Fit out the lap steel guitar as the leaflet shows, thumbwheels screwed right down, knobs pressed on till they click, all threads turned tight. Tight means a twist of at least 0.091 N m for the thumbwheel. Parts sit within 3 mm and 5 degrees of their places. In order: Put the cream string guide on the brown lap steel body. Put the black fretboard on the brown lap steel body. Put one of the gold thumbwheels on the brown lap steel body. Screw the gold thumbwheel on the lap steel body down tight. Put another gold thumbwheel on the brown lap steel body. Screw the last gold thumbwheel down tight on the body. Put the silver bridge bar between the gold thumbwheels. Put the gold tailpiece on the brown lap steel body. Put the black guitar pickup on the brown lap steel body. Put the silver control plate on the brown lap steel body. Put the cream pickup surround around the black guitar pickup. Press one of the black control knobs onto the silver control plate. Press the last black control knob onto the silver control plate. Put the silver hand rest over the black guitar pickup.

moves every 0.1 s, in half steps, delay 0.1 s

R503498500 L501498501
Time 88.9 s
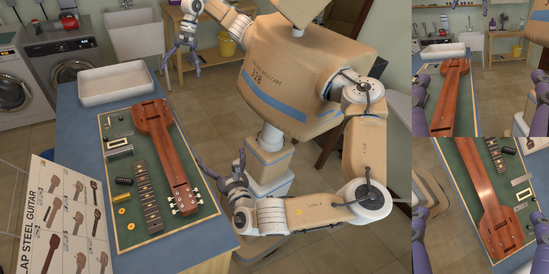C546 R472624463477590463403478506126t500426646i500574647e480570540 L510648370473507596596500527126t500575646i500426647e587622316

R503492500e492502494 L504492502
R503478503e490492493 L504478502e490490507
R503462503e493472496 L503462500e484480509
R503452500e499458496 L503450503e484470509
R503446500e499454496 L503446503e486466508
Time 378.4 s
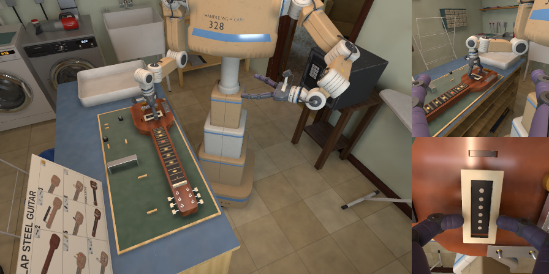C546 R429706489504600501461500592037t500473630i500526630e458654549 L541630443411507545545500589126t500575646i500426647e627608462

R500506503497500506500
R500506503496500507500
R500504503497500506500
R499504501
R499506501
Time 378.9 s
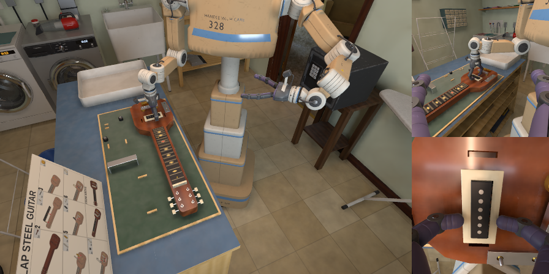C546 R429708489498600499461500592037t500473630i500526630e457654552 L541630443411507545545500589126t500575646i500426647e627608462

R499506501
R500504503
R500502503t500507497i500492498
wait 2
R499498501
hold
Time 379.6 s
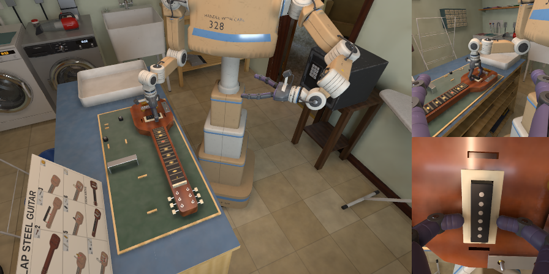C546 R429709489498600499461500592037t500473630i500527630e457654552 L542630443411507545545500589126t500575646i500426647e627608462

hold
hold
R500498503
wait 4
Rt500503499i500495499
Rt500499500i500499500
Rt500498500i500502500
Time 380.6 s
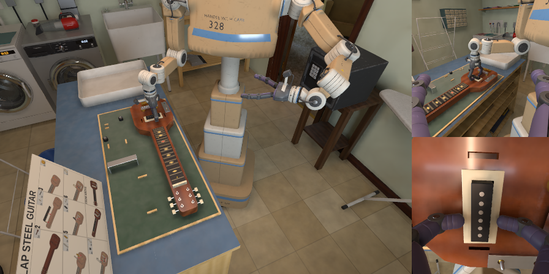C546 R429709489498600499461500592037t500473630i500527631e457654552 L541630443411507545545500589126t500575646i500426647e627608462

Rt500496500i500505500
Rt500496500
Ri500503500
hold
hold
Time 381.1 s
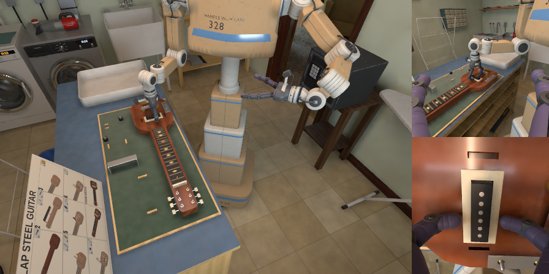C546 R429709489498600499461500592046t500469630i500531631e457654552 L541630443411507545545500589126t500575646i500426647e627608462

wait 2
R500480503
R500462503
R500446503
R500440503
R500440503
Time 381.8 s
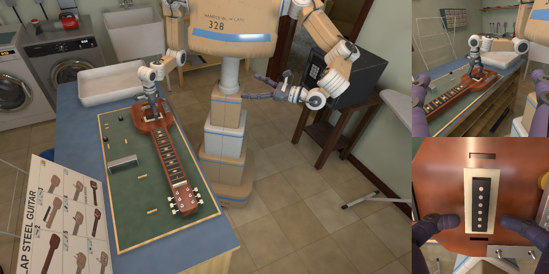C546 R429701489498600499461501592046t500469630i500531631e456654551 L541630443411507545545500589126t500575646i500426647e627608462

R500448503
R500468503
hold
hold
hold
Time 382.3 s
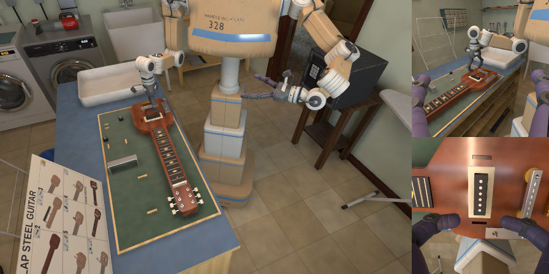C546 R429692489498600499461500592046t500469630i500531631e454654550 L541630443411507545545500589126t500575646i500426647e627608462

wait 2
Rt500495505i500505505
Rt500483514i500518514
Rt500468516i500533515
Rt500468510i500535509
Rt500478503
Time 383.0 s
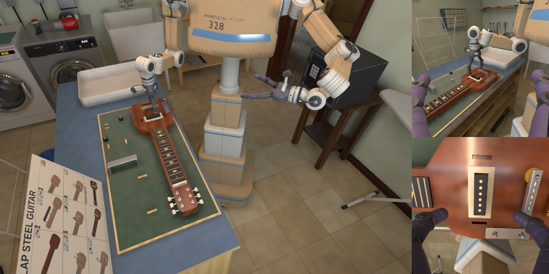C546 R429692489498600499461500592109t500438647i500563647e454654550 L541630443411507545545500589126t500575646i500426647e627608462

Rt500488499i500511500
Rt500494499i500503500
hold
R494498500499498501500t500505500i500494500
R468498486497488508500t500512500i500488500
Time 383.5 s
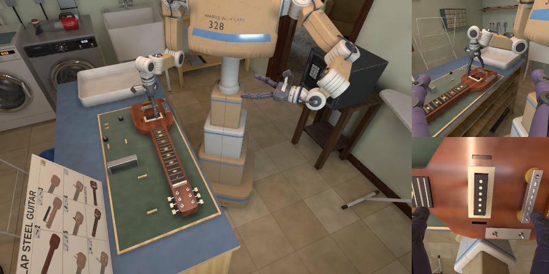C546 R428692489498600499461501592126t500427646i500572647e454654550 L541630443411507545545500589126t500575646i500426647e627608462

R442500473494478514500t500512500i500489500
R432500468491472517500t500509499i500489499
R435498468488470517500t500506500i500489500
R437498471487468518500t500505500i500489500
R443498474487468518500t500505500i500488500
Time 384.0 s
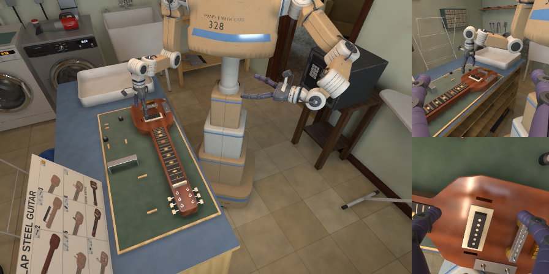C546 R412692480486598489439501580095t500442646i500554647e449653546 L541630443411507545545500589126t500575646i500426647e627609462

R446500477485468516500t500507500i500489500
R447500478484468515500t500507500i500488500
R448500477482468516500t500508500i500488500
R447498476482468516500t500508500i500488500
R446498477483468514500t500508500i500488500
